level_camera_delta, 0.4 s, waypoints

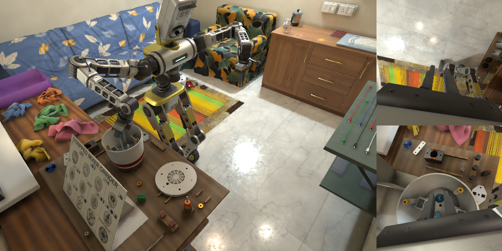R -369 723 771, -49 86 12, 24 0 97, 21. L 312 718 1227, 0 100 0, -68 0 -73, 23. Base. Camera 927, -2 67 75, 100 3 0

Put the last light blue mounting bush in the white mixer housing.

R501505501501500499479
